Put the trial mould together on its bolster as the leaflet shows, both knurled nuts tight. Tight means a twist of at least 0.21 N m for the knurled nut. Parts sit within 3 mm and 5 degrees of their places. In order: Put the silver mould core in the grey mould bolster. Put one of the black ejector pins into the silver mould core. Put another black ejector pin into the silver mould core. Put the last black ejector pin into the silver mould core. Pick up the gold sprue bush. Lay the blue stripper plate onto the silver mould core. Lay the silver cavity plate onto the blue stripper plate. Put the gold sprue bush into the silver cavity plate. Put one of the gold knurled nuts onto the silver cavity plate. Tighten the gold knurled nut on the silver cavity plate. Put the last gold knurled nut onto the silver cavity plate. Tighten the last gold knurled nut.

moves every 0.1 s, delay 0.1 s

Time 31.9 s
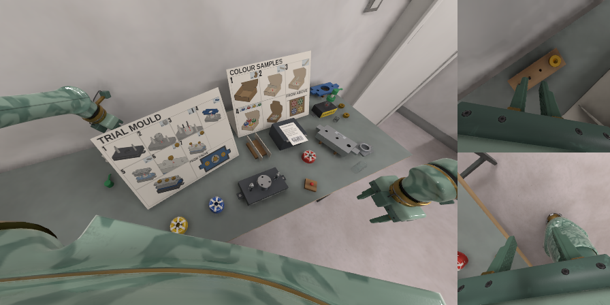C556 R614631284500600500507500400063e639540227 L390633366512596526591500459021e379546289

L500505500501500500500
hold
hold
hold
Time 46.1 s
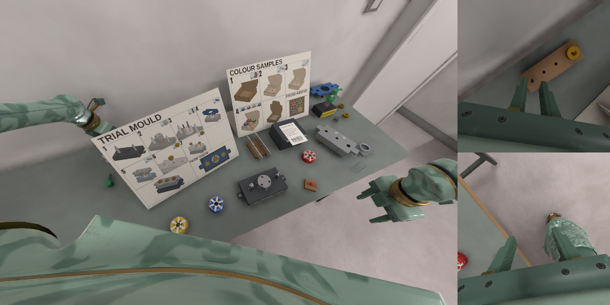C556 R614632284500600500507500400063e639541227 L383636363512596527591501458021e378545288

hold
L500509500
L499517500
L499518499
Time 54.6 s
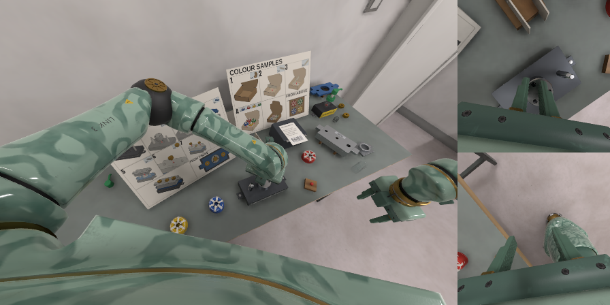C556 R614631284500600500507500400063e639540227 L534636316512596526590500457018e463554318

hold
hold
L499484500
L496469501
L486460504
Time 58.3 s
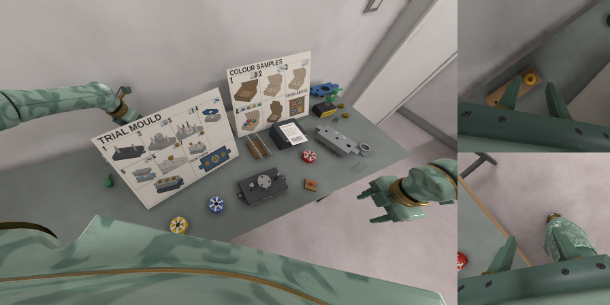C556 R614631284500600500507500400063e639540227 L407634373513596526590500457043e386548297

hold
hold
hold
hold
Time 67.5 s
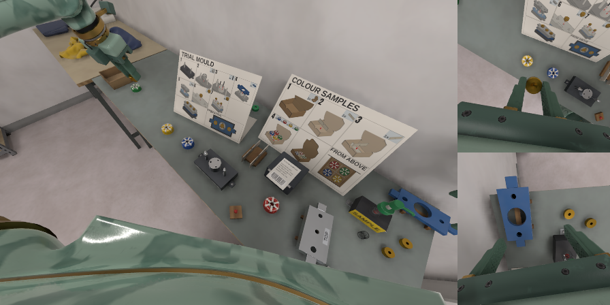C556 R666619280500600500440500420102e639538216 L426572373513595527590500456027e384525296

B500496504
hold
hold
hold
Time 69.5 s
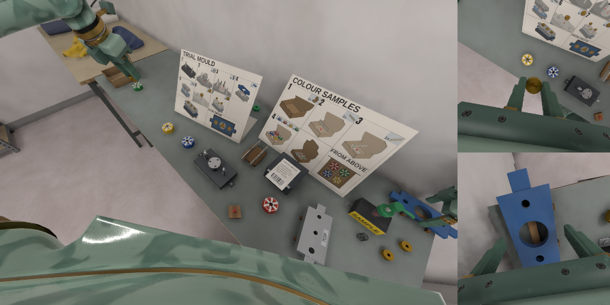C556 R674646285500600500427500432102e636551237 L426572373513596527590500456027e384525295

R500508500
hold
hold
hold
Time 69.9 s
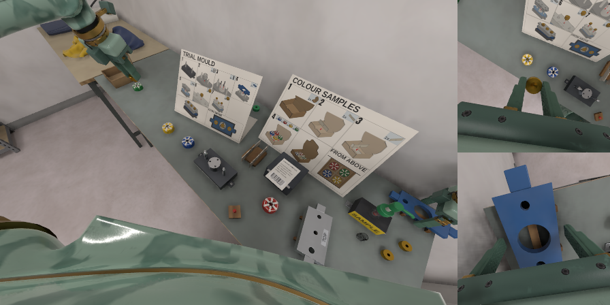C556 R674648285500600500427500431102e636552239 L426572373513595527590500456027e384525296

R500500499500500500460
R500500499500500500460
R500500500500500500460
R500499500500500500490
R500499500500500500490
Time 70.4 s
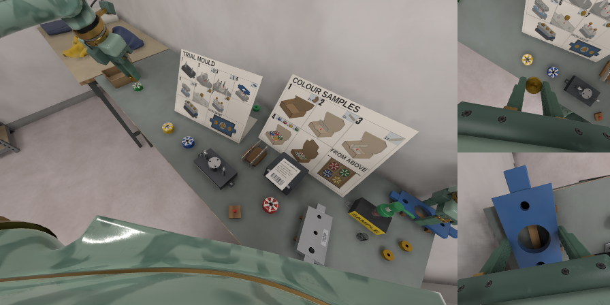C556 R674648285500600500427500431080e636552239 L426572373513595527590500456027e384525296

R500499500500500500490
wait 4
R500484499 L505508505
R499468500 L512517512
R496455500 L517525518
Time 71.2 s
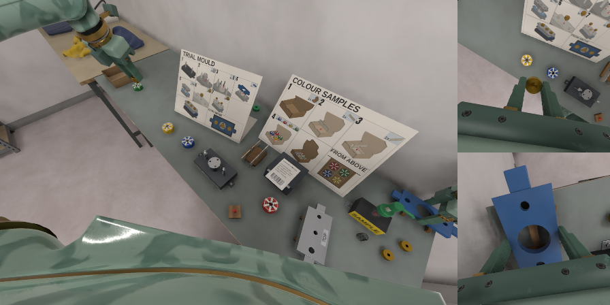C556 R674642285500600500427500431080e637548235 L429576376513596526590500456027e387526298

R490448500 L519530521
R482447499 L521532522
R474450499 L522532523
R468454499 L522532522
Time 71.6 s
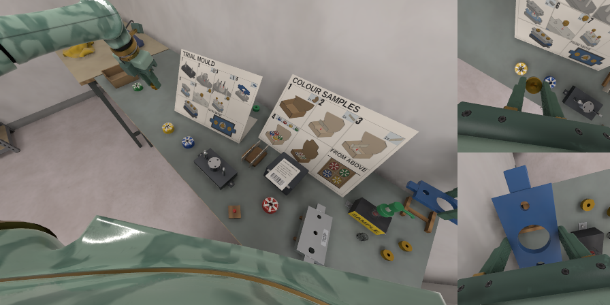C556 R667620285501600500427501431080e639539222 L438589386513596526590500456027e397531308

R463458501 L520530521
R457464505 L515523517
R453471508 L510516512
R449479511 L505508506
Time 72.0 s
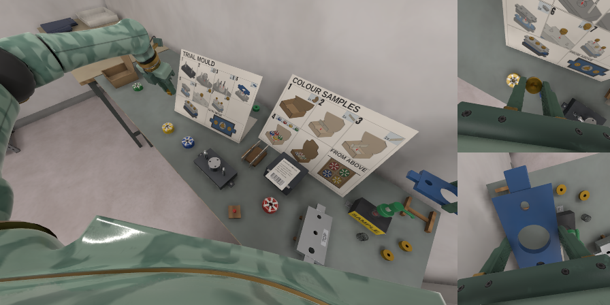C556 R650605286501600500427500432080e639537215 L445600393513596526590500456027e407537314

R447486513
R446490514
R446492515e501494522
R446493516e499493527
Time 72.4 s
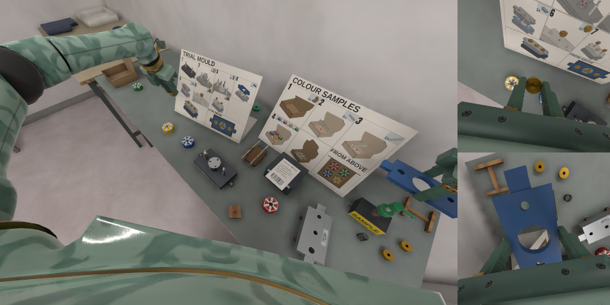C556 R627601293501600500427500432080e640535222 L445601393513596527590500456027e408537314

R446494518e497495533
R447497519e495494538
R449500522e492496542
R451504525e488499546
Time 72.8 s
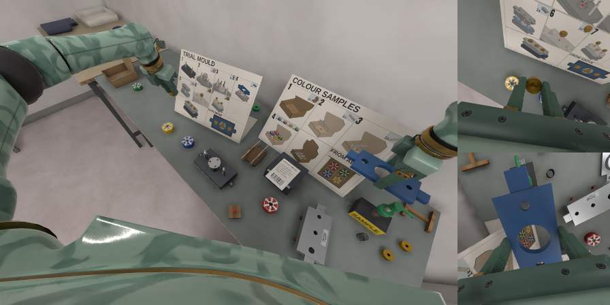C556 R605600301501600500427500432080e638533238 L445601393513596527590500457027e408537314

R453510528
R457515532
R460518534
R462519535
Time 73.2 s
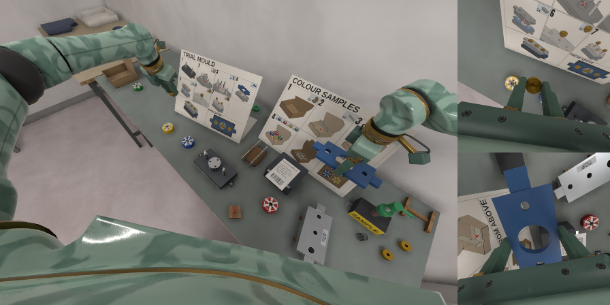C556 R586607315500600499427500432080e629536259 L445601394513596527590500457027e408537314

R462519534
R462519534
R464518533 L500499499
R470515527
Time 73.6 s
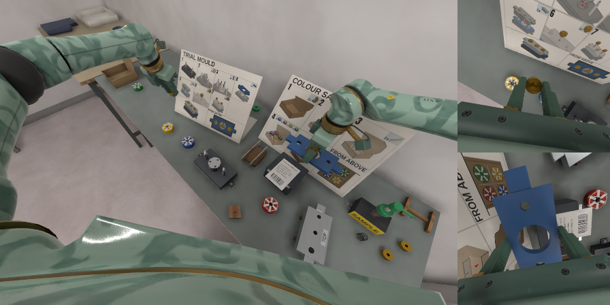C556 R571616330500600499427500432080e616542276 L445601394513596527590500457027e408537314

R478510519
R489505510
R497500503
hold
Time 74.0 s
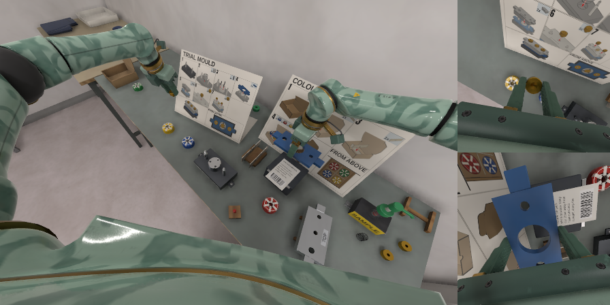C556 R565619335500600500427500432080e610544281 L445601394513596527590500456027e408537314

hold
hold
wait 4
L499499499 B499502500
B497510501
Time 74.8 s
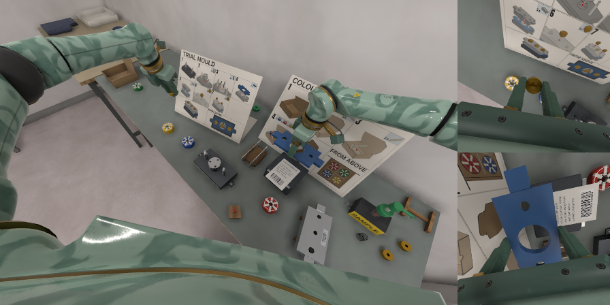C556 R565619335500600500427500432080e609544281 L445601394513596527590500456027e407537314

B493521501
B490530501
B488536501
B487538501
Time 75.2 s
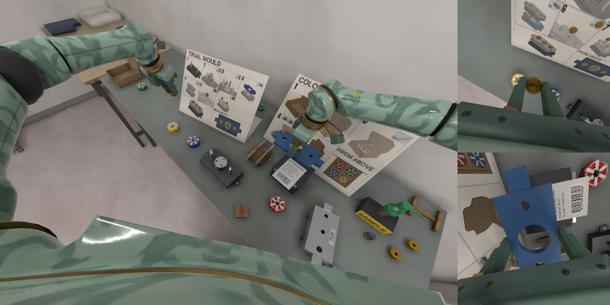C556 R565619335500600500427500432080e607544281 L445601393513596527590500457027e405537314

B488537501
B489533502
B491526501
B495516501
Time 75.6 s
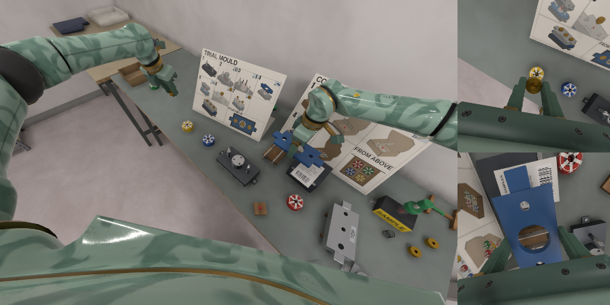C556 R565619335500600500427500432080e609544281 L445601393513596527590500456027e407537314

hold
hold
hold
R499498499
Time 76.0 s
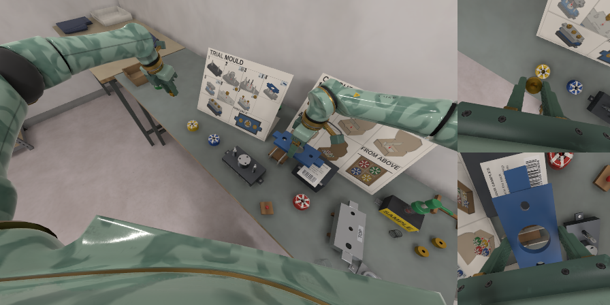C556 R565619335500600500427500432080e609544281 L445601393513596527590500456027e407537314

hold
hold
hold
hold
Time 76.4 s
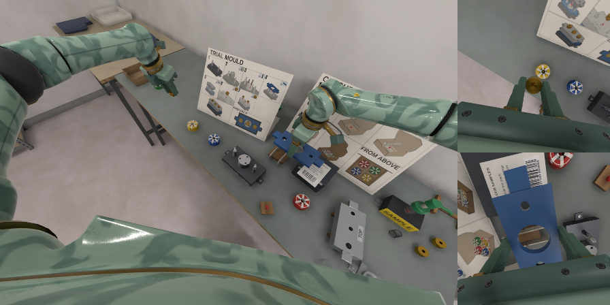C556 R565619335500600500427500432080e610544281 L445601393513596527590500456027e408537314

hold
R487500506
R473501513
R461503519
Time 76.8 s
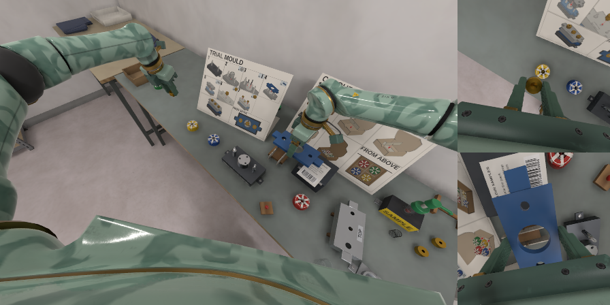C556 R561619337500600500427500432080e604545285 L445601394513596527590500457027e407537314

R455503523
R453503524
R456503522
R469507515
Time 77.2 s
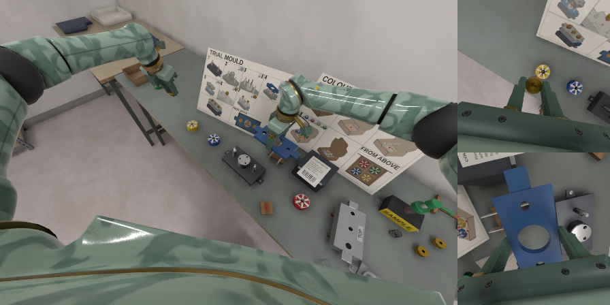C556 R543621347500600499427499432080e585548294 L445601393513596527590500457027e408537314

R482511508
R493507503
R498501500501500500500
hold
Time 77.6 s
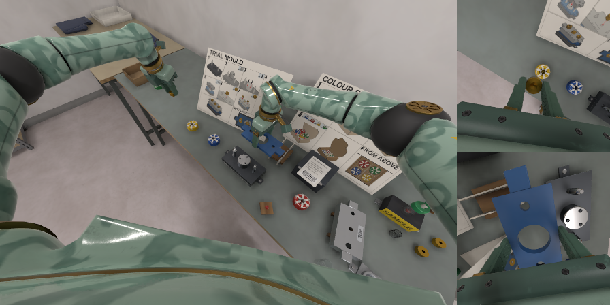C556 R536625351500600500427500432080e579551295 L445601393513596527590500456027e408537314

hold
R490499490
R480500481
R472500474
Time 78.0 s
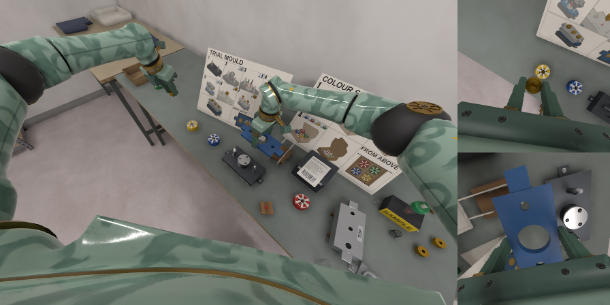C556 R533625348500600500427500432080e579551295 L445601393513596527590500456027e408537314

R470499472
R472500474
R478501479499501500500
R486505487
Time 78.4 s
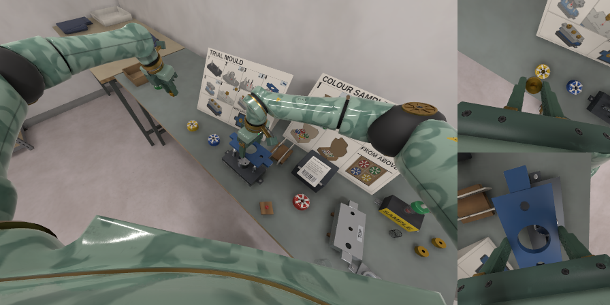C556 R521626337500600500427500432080e577552295 L445601393513596527590500456027e408537314

R494509495
R499511499
R500510499
R500509499
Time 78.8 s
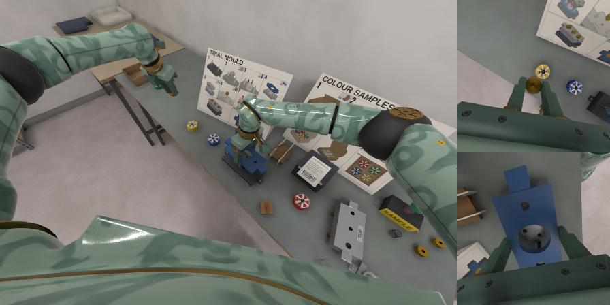C556 R518631335500600499426500432080e575555295 L445601393513596527590500456027e408537314

R500509499
R500509499
R500509499
R500510499
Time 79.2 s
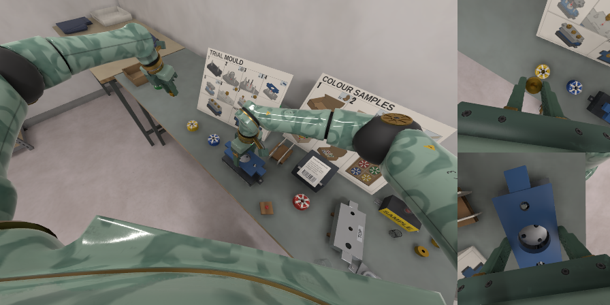C556 R518635335500600500426500432080e573558294 L445601393513596527590500456027e408537314

R500511499
R500512499
R500512499
R500511499
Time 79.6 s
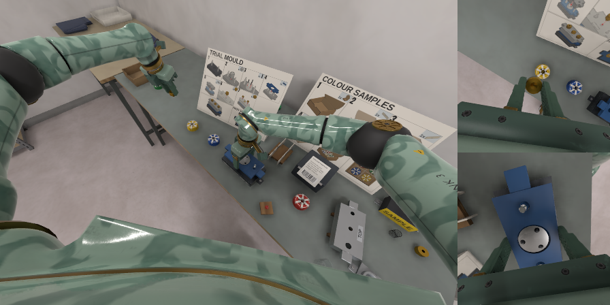C556 R518641335500600499426500432080e572561293 L445601393513596527590500457027e408537314

R500508499
R500506499
R500505499
hold
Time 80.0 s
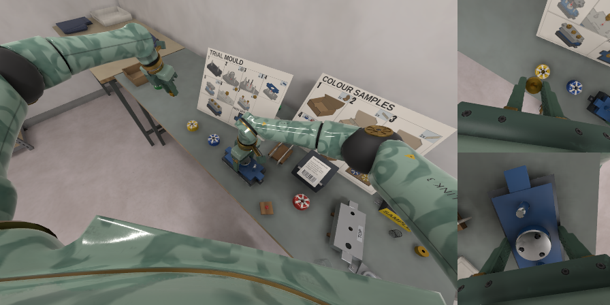C556 R518645335500600500426500432080e571563293 L445601394513596527590500456027e408537314

R500503499
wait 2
R500501499
R500501499500500500516
hold
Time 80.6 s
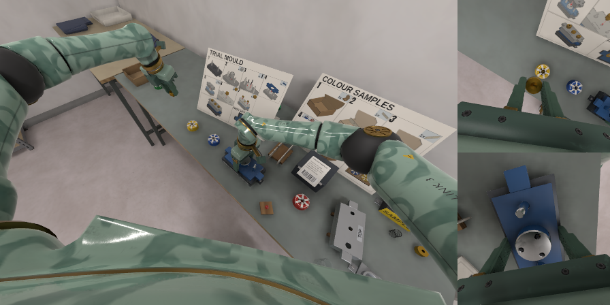C556 R518645335500600500426500432091e571563293 L445601393513596527590500456027e408537314

hold
hold
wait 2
R500485500
R501468499
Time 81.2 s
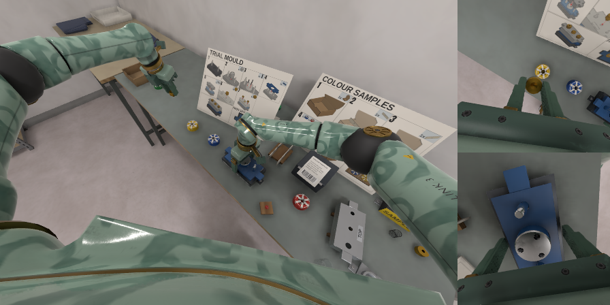C556 R518644335500600500426500432096e572562293 L445601393513596527590500456027e408537314

R506456496500498501500
R513455490500494500500
R526470480499484500500e538480495
R538489470499474500506
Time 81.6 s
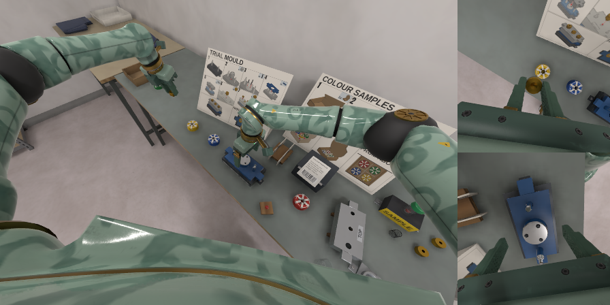C556 R522627332500600501432501427096e584551294 L445601393513596527590500456027e408537314

R544500465499471500500
R545503464499471500500
R544504464499471500500
R544504464499471500500
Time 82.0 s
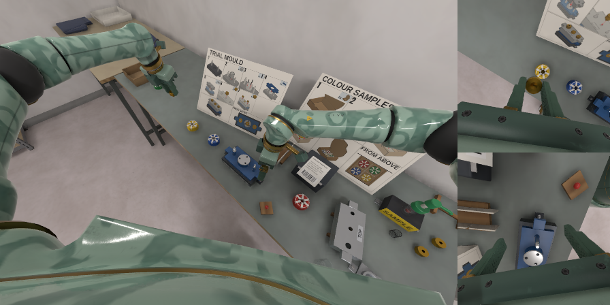C556 R540627318500600501468501405102e604547285 L445601393513596527590500456027e408537314

R545504465499472500500
R545504465499472500500
R544504465499472500500
R544504464499471500500
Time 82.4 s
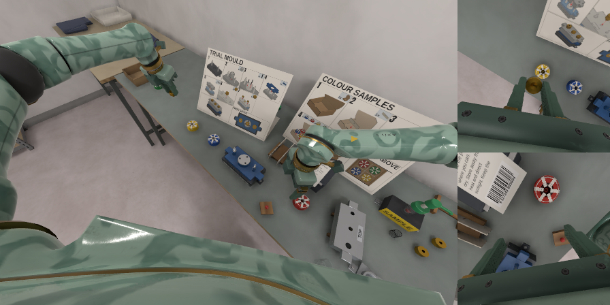C556 R560629303500600501510501400102e620542272 L445601393513596527590500456027e408537314

R545504464500471500500
R544504465500472500500e530495453
R544505465499472500500e528502446
R544504465499472500500e524505440
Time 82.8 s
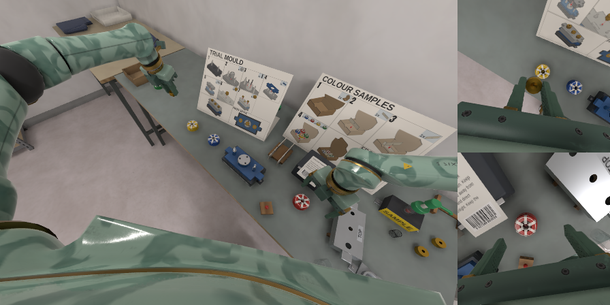C556 R579631288500600501550501414102e633540251 L445601393513596527590500456027e408537314

R543504466500473500500e519504437
R541504467500474500500e513502439
R534503473500478499500e507501451
R524502481500484499500
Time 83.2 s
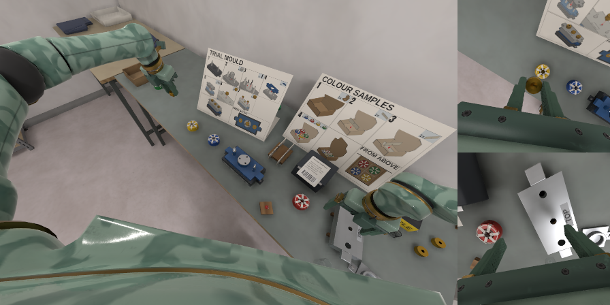C556 R597633274499600500580501440102e639541225 L445601394513596527590500456027e407538315

R513501491500492499500
hold
R501500499499500500500
hold
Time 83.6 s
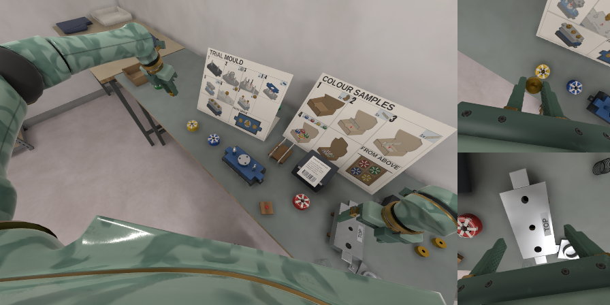C556 R602633270500600500586500449102e639541220 L445601393513596527590500456027e408537314

R500500500500500500500
R499501500
R500508502
R500516504
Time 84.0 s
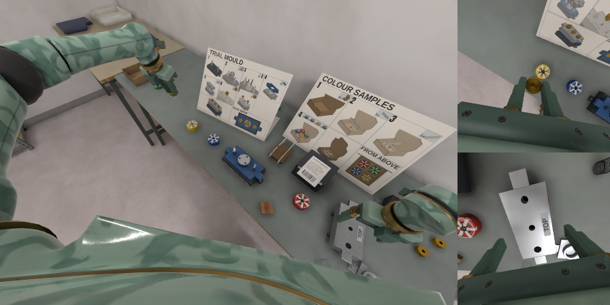C556 R601634270500600500586500449102e639541222 L445601393513596527590500457027e408537314

R500519503
R500518501e498509509
R500517499
R500515499
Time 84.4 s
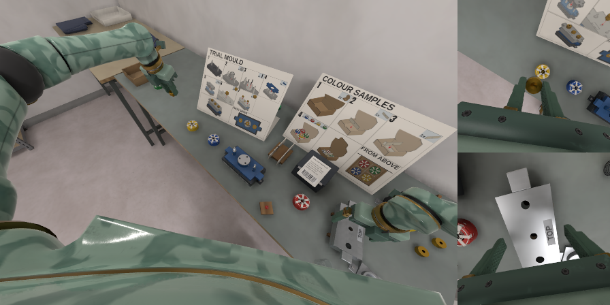C556 R602642272500600500586500449102e639545227 L445601394513596527590500456027e408537314

R500512500
R500508500
hold
hold
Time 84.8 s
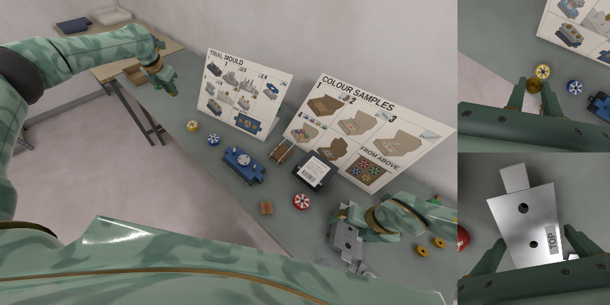C556 R601647272500600500586500449102e638547229 L445601394513596527590500456027e408538314

R500500499500500500460
R500500500500500500460
R500500500500500500460
R500499500500500500490
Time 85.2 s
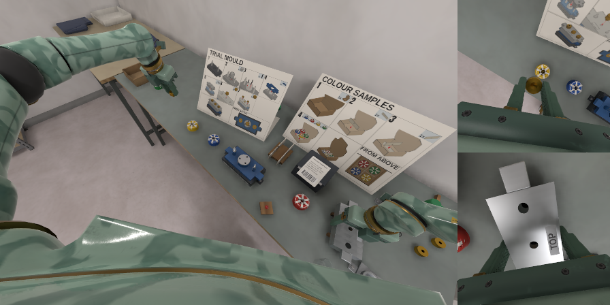C556 R602647272500600500586500449080e638547229 L445601394513596527590500456027e408538314

R500499500500500500490
R500500500500500500490
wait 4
R500484500
R499468501500501500500
R494456508501505500500
R487451516500511500500
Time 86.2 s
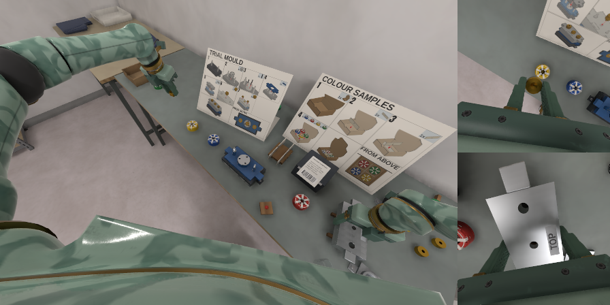C556 R601639272500600500585500448080e639543224 L445601394513596527590500456027e407537314

R478457529500519500500
R472469538500525499500
R468478542500528499500e490499552
R467481543501528500500e486499552
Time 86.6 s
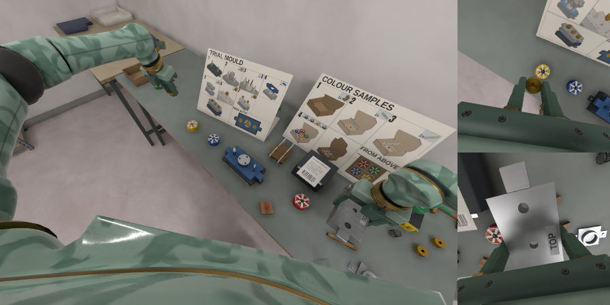C556 R592624285500600499565499424080e637542239 L445601393513596527590500457027e407538314

R466484543501526500500e482500551
R466487543501525500500
R466491543501525500500
R465493543501525500500
